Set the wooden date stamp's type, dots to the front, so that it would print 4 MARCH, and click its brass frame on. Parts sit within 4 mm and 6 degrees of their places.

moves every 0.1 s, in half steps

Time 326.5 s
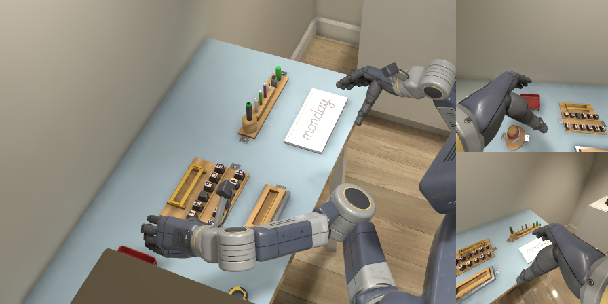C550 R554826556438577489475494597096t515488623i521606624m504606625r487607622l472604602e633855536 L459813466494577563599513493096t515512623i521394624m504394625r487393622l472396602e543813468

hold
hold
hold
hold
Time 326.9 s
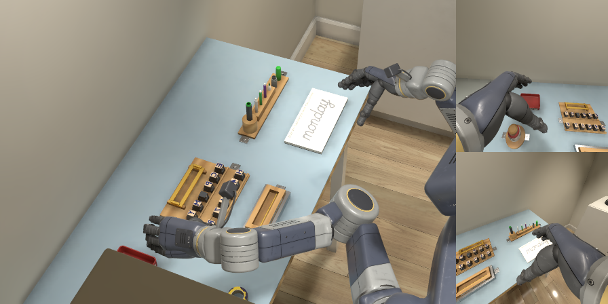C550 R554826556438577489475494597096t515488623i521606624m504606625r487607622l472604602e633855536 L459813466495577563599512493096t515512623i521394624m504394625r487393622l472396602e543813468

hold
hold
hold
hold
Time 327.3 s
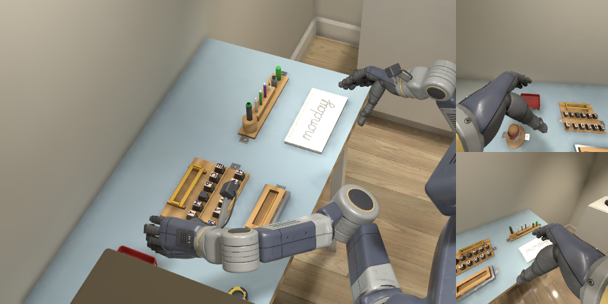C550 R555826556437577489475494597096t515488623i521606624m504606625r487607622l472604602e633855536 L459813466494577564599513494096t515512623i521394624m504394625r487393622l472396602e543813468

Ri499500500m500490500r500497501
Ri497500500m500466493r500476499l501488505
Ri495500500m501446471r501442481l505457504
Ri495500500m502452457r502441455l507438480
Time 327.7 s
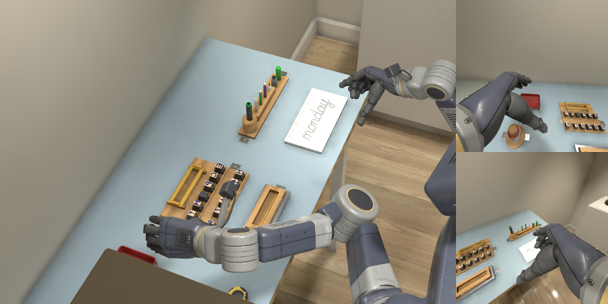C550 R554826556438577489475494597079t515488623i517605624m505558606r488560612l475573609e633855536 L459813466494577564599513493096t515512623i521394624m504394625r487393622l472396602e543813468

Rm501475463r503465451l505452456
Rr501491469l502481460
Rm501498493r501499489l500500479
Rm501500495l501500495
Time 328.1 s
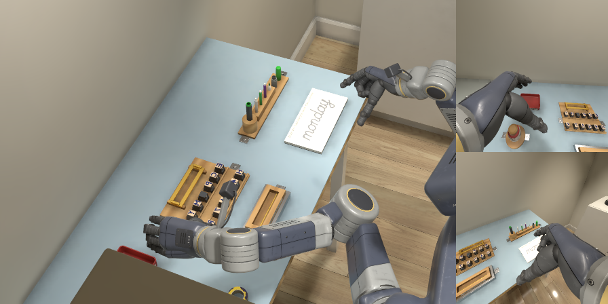C550 R554826556438577489475494597072t515488623i515605624m506543578r490540570l478539564e633855536 L459813466494577564599513494096t515512623i521394624m504394625r487393622l472396602e543813468

Rm500500496r500500496l501500495
R499500497t500505502i500490502
R492502498500496500500t500512502i500483502
R484508500500490500500t500511501i500485501
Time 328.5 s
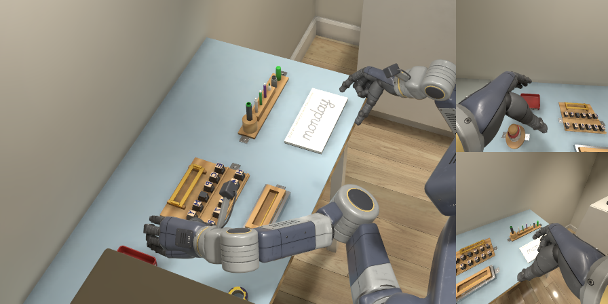C550 R553826556438577487473494596057t515496625i515592626m506543575r490540566l479539560e633855536 L459813466494577564599513494096t515512623i521394624m504394625r487393622l472396602e543813468

R474514500498486499500t500512500i500489500
R465520500497484501500t500510500i500489500
R455526501499484502500t500511500i500489500
R447530503499482502500t500511500i500489500
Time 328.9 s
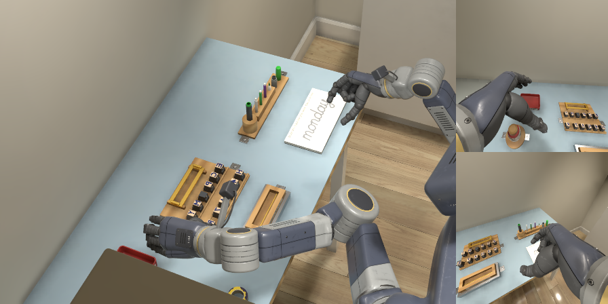C550 R544832557440577479462496592037t515509625i515578626m506543574r490540566l479539560e630858535 L459813466494577563599513494096t515512623i521394624m504394625r487393622l472396602e543813468

R440534503498480499500t500509500i500488500
R435536503498478499500t500509500i500494500
R435538503499478502500t500509500i500495500e478506501
R436538501499478502500t500502500
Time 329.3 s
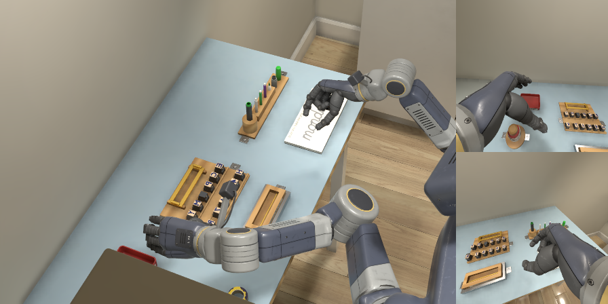C550 R530840558445577467446497584021t515521625i515570626m506543574r490540566l479539560e624860535 L459813466494577563599513494096t515512623i521394624m504394625r487393622l472396602e543813468

R436538501499476502500t501512497i502483496m500500498r500501498l500500499
R436538501497474501500t500504500i500499500m500501500r500501500l500500501
R436540501497476501500t500514497i501489497m500500499r500500499l500500499
R437540499499478502500t499499501i498507501m500500501r500500501l500500501
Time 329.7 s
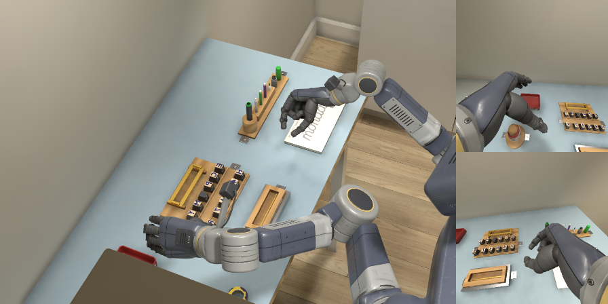C550 R516849558452576455431499572006t515531623i516559624m506544573r490540565l479539559e617859537 L459813466494577563599513494096t515512623i521394624m504394625r487393622l472396602e543813468

R438540497499476502500i499506501
R438542497499476502500
R439542496497478501500e459484513
R440542494497480501500e458482512
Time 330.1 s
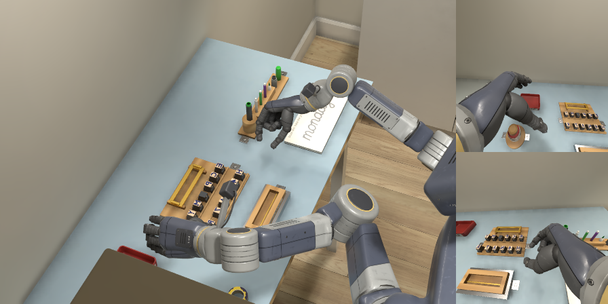C550 R502859558461574446419500558015t515526624i515567625m506544574r490540566l478539560e608857539 L459813466494577564599513494096t515512623i521394624m504394625r487393622l472396602e543813468

R443542493499482502500e455484508
R447540491499482502500
R456536492500484500500
R465528493500486500500
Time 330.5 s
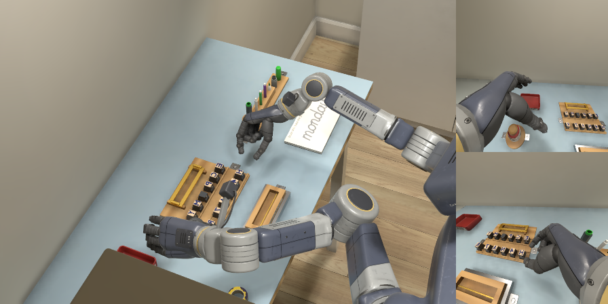C550 R491868556469574440412500547015t515526624i515567625m506544574r490540566l478539560e599853540 L459813466494577564599513494096t515512623i521394624m504394625r487393622l472396602e543813468

R476520493499488502500
R485514493499492502500
R491508495500496500500
R493504496
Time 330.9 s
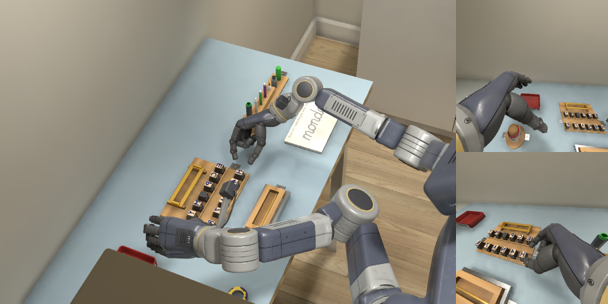C550 R488871555472573438409500542015t515526624i515567625m506544574r490540566l478539560e594852540 L459813466494577563599513494096t515512623i521394624m504394625r487393622l472396602e543813468

hold
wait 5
R502498497
hold
R501496494
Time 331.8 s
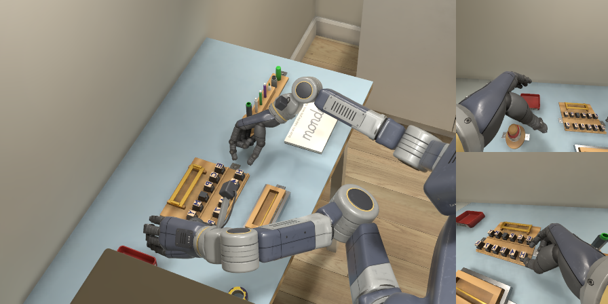C550 R488871555472573438409500542015t515526624i515567625m506544574r490540566l478539560e593852540 L459813466494577564599513493096t515512623i521394624m504394625r487393622l472396602e543813468

hold
hold
R502500497
R497508489
R493518481500498500500
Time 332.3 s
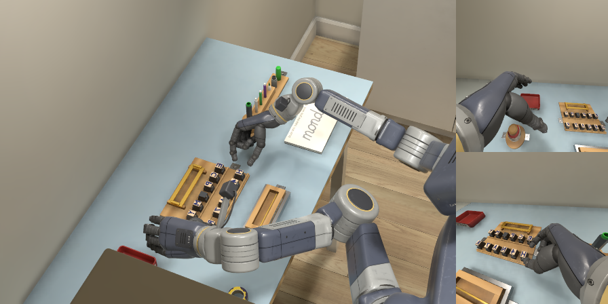C550 R488872554472573438409500542015t515526624i515567625m506544574r490540566l478539560e594853540 L459813466494577564599513494096t515512623i521394624m504394625r487393622l472396602e543813468

R490524478
R492524479t500505500i500496500
R494516482t500506500i500495500
R497508489t500506500i500495500
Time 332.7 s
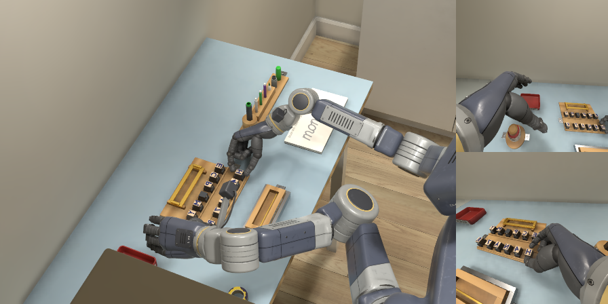C550 R486877550472573438409500541010t515530625i515565626m506544574r490540566l478539560e593855538 L459813466494577564599513494096t515512623i521394624m504394625r487393622l472396602e543813468

R500502493t500505500i500494500
Rt500505500i500494500
Rt500503499i500496499r500500499l500500499
R501496498t501507497i501493497m500500498r500500498l500500498
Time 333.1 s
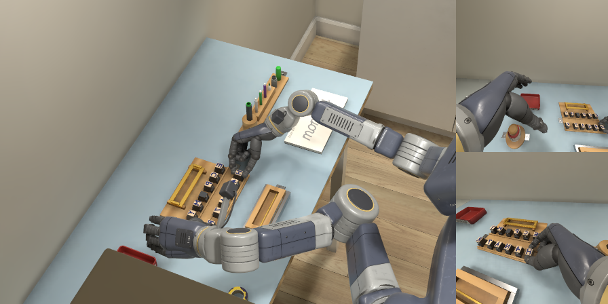C550 R486878550472573438409500541006t515532625i515561626m506544574r490540566l478539560e593855537 L459813466494577564599513494096t515512623i521394624m504394625r487393622l472396602e543813468

R501484498t501512496i502489496m500500497r500500497l501500497
R501466498m500500497r500500497
R502448492501500503500m500500497r500500497l501501497
R505438480502500504500m500500497r500500497e509488512
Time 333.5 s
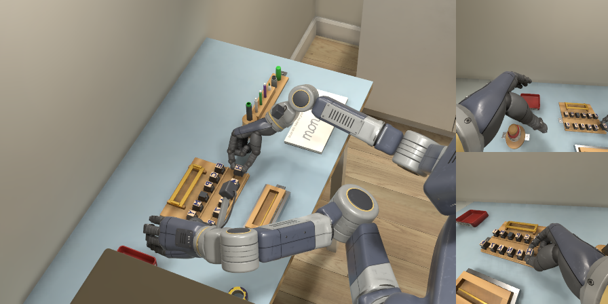C550 R486871549472573438409499541005t515533624i516561625m506544571r490540563l479540557e593854539 L459813466494577563599513493096t515512623i521394624m504394625r487393622l472396602e543813468

R512452453502500504500m500500497r500500497l500500498
R520472428503502507500m500500497r500500497l500500498
R525488410504502509500
R526494401504502512500i501489496m500500497r500501497l500501498
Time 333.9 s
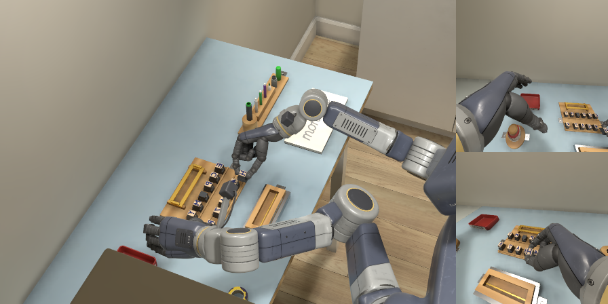C550 R489864536467573440410494542005t515533624i516561625m506544567r490540559l479540554e599859535 L459813466494577564599513493096t515512623i521394624m504394625r487393622l472396602e543813468

R525496398503500511500
R527500402504500509500m500500497l500501498e530542455
R526510420505502508500
R525520440501500505500i502489497m500501498r500501499l500501499
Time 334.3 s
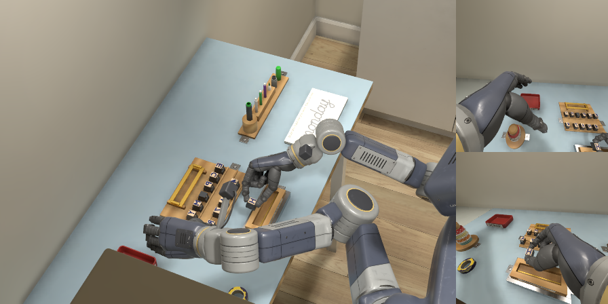C550 R495865516461572443411486543005t515533624i515561625m506544564r490541557l478541552e606870524 L459813465494577564599513493096t515512623i521394624m504394625r487393622l472396602e543813468

R517520464
R510516483
Rr499502499
R502502497
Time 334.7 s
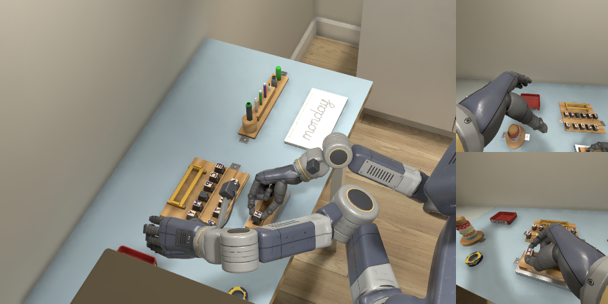C550 R497868511460572443411485543006t515533624i516561626m506545563r490542556l478542551e609873518 L459813466494577564599513494096t515512623i521394624m504394625r487393622l472396602e543813468

hold
hold
R503498499502500501500
hold
hold
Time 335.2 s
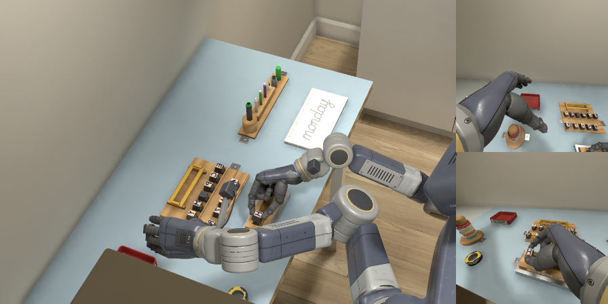C550 R497869511460572443411484543006t515533624i516561626m506545563r490543556l478542551e609874518 L459813466494577564599513494096t515512623i521394624m504394625r487393622l472396602e543813468

hold
hold
R501500498
hold
R501500498
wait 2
R502506497500502500500
R504512493t502512496
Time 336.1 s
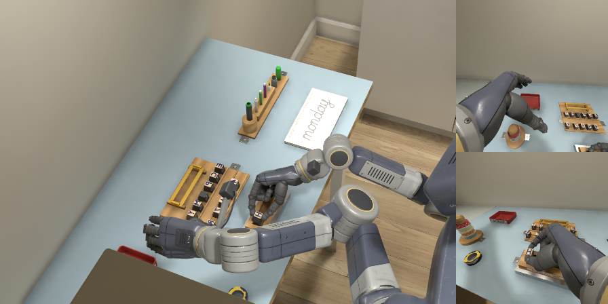C550 R497870510460572443411484543006t515533624i516561626m506545563r490543556l478542551e610874517 L459813466494577564599513493096t515512623i521394624m504394625r487393622l472396602e543813468

R508510491
R510504492499500497500
R505504496497500493500
R498506499494500487500
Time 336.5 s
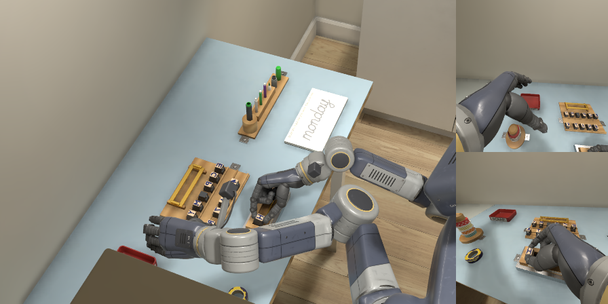C550 R498871510462572442411488544005t515534624i516562626m506545563r490543556l478542551e610875516 L459813465494577564599513494096t515512623i521394624m504394625r487393622l472396602e543813468

R492508498491500480500t502510497
R489508498491500480500
R494506499496500488500
R499500497
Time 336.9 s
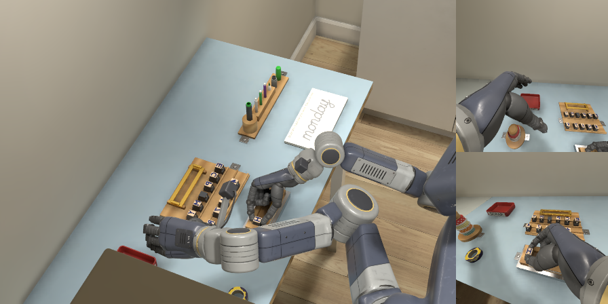C550 R497873510470573439410500544005t516533624i516561626m506545563r490543556l478542551e606871521 L459813466494577564599513494096t515512623i521394624m504394625r487393622l472396602e543813468

hold
hold
Rt501508498i501491497
R499500497497500501500t500503499i500497499
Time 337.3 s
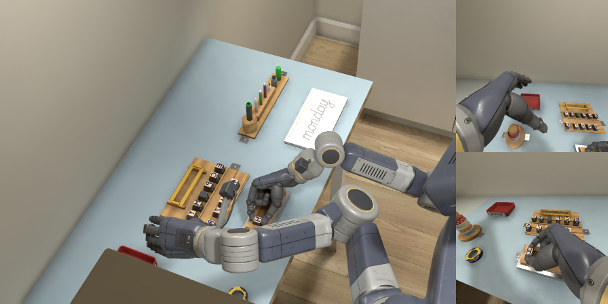C550 R497873510470573439410500544005t516533624i516561626m506545563r490543556l478542551e606871522 L459813466494577564599513494096t515512623i521394624m504394625r487393622l472396602e543813468

Rt500499500i500501500
Rt500498500i500502500
R502496497t500497500i500503500
R501490498t500496500i500504500
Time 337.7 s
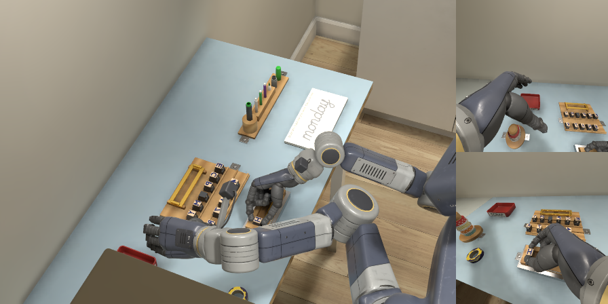C550 R497873509470572438410501544010t515530624i516565626m506545563r490543556l478542551e606871521 L459813466494577564599513494096t515512623i521394624m504394625r487393622l472396602e543813468

R502474501t500496500i500504500m500498503r500498504l501498503
R500460504t500497500m500499504r500499503l500499503
R486466522502498501500t500498500m500499509r500498506l500498505e482472538
R474478543503498499500m500499507l500499503
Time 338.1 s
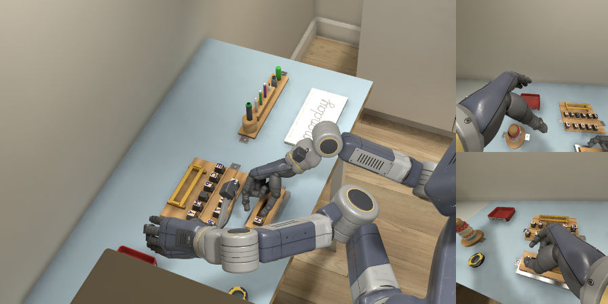C550 R495866513470573438410500544014t515527624i516568626m506543570r490541561l478540555e603868526 L459813465494577564599513494096t515512623i521394624m504394625r487393622l472396602e543813468

R461492568504498498500m500500505r500500504
R453502584507498497500m500500502r500500502l501500502
R449506591508500498500m500501502r500500502
R446506591508500498500r500500502
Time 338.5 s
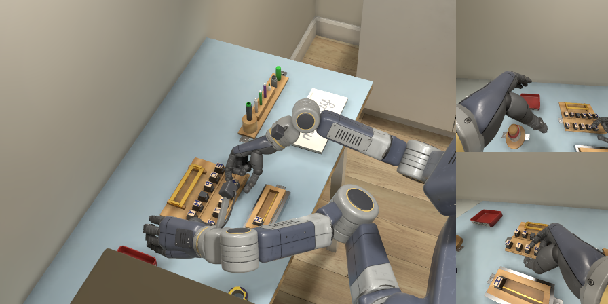C550 R484867532473576441409500543015t515526624i516568626m506543574r490541564l478540558e595858535 L459813466494577564599513494096t515512623i521394624m504394625r487393622l472396602e543813468

R448506593508498498500r500500502l500500502e446442530
R449508588508498498500e443440524
R453514572507500497500r500499501
R463518550
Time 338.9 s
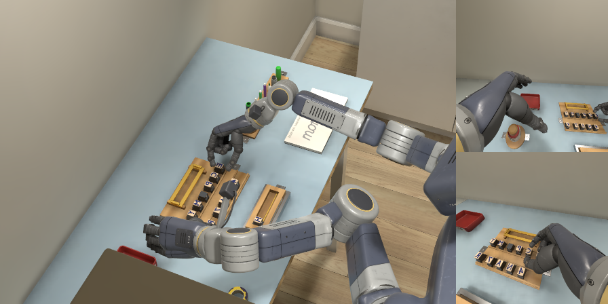C550 R473870550476579444409501541015t515526624i516568626m506544574r490540566l478539560e583846540 L459813466494577563599513494096t515512623i521394624m504394625r487393622l472396602e543813468

R476520520504502500500
R488518500
R497512493
R500502496500500500500
